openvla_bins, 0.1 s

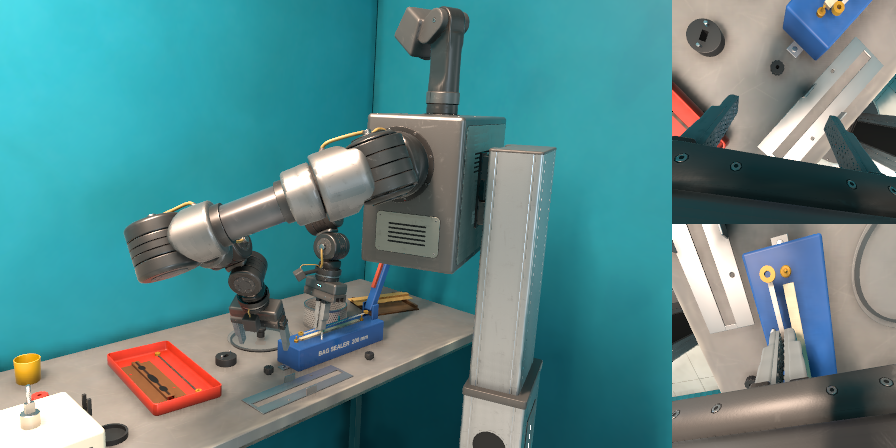R -41 262 1533, -15 99 9, -71 -17 69, 4. L -166 269 1353, 8 80 60, 96 9 -25, 97. Base. Camera 656, 4 -98 -20

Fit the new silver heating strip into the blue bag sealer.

123 128 132 127 129 130 1 128 128 128 128 128 128 225 128 128 128
